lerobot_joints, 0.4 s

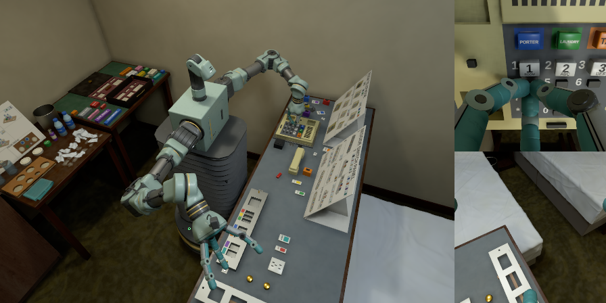R joints 151 82 -112 88 -142 91 -58, 483 -684 437, 76 -43 -49, -64 -63 -44, 142, tips 0 -82 147, 71 41 147, -71 41 147. L joints 99 71 -105 116 -121 100 -46, 406 376 58, 0 0 -100, 49 -87 0, 0, tips 0 7 147, 7 -4 148, -7 -4 148. Torso joints 289. Base. Camera 639 -961 1182, -32 62 -71, 91 41 -6
{"right_j1.pos": 151.5, "right_j2.pos": 82.2, "right_j3.pos": -112.1, "right_j4.pos": 88.0, "right_j5.pos": -142.1, "right_j6.pos": 90.8, "right_j7.pos": -58.3, "right_grip.pos": 100, "right_thumb_x.pos": 0.0, "right_thumb_y.pos": -81.9, "right_thumb_z.pos": 146.7, "right_index_x.pos": 70.7, "right_index_y.pos": 40.8, "right_index_z.pos": 146.7, "right_middle_x.pos": -70.8, "right_middle_y.pos": 40.8, "right_middle_z.pos": 146.7, "left_j1.pos": 98.8, "left_j2.pos": 70.7, "left_j3.pos": -104.7, "left_j4.pos": 116.2, "left_j5.pos": -120.8, "left_j6.pos": 99.6, "left_j7.pos": -46.1, "left_grip.pos": 0, "left_thumb_x.pos": 0.0, "left_thumb_y.pos": 7.5, "left_thumb_z.pos": 147.4, "left_index_x.pos": 7.4, "left_index_y.pos": -4.3, "left_index_z.pos": 147.6, "left_middle_x.pos": -7.4, "left_middle_y.pos": -4.4, "left_middle_z.pos": 147.6, "t1.pos": 288.6, "forward.pos": 0.0, "left.pos": 0.0, "turn_left.pos": 0.0}

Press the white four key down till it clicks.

{"right_j1.pos": 151.4, "right_j2.pos": 82.1, "right_j3.pos": -112.1, "right_j4.pos": 87.8, "right_j5.pos": -142.0, "right_j6.pos": 90.7, "right_j7.pos": -58.2, "right_grip.pos": 100, "right_thumb_x.pos": 0.0, "right_thumb_y.pos": -81.8, "right_thumb_z.pos": 146.7, "right_index_x.pos": 70.7, "right_index_y.pos": 40.8, "right_index_z.pos": 146.8, "right_middle_x.pos": -70.7, "right_middle_y.pos": 40.8, "right_middle_z.pos": 146.8, "left_j1.pos": 101.3, "left_j2.pos": 70.7, "left_j3.pos": -104.1, "left_j4.pos": 116.2, "left_j5.pos": -120.3, "left_j6.pos": 102.8, "left_j7.pos": -48.1, "left_grip.pos": 0, "left_thumb_x.pos": 0.0, "left_thumb_y.pos": -2.9, "left_thumb_z.pos": 142.5, "left_index_x.pos": -5.6, "left_index_y.pos": 2.7, "left_index_z.pos": 140.6, "left_middle_x.pos": 5.7, "left_middle_y.pos": 3.7, "left_middle_z.pos": 140.6, "t1.pos": 288.2, "forward.pos": 0.0, "left.pos": -0.2, "turn_left.pos": 0.0}
